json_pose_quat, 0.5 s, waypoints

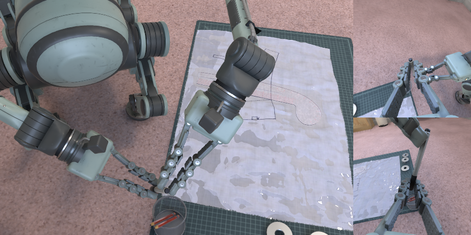R 565 70 241, 47 71 -52, 68 -67 -30, 11. L 608 99 329, 32 -64 -70, -57 -72 40, 10. Camera 860 14 850, -58 21 -79, 33 95 2
{"right": {"position": [0.565, 0.070, 0.241], "rotation": [0.305, -0.830, -0.268, -0.383], "gripper": 0.011}, "left": {"position": [0.608, 0.099, 0.329], "rotation": [0.293, 0.891, -0.236, 0.255], "gripper": 0.010}}

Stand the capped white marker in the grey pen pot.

{"right": {"position": [0.563, 0.070, 0.239], "rotation": [0.302, -0.831, -0.270, -0.382], "gripper": 0.040}, "left": {"position": [0.608, 0.099, 0.330], "rotation": [0.293, 0.891, -0.235, 0.254], "gripper": 0.000}}
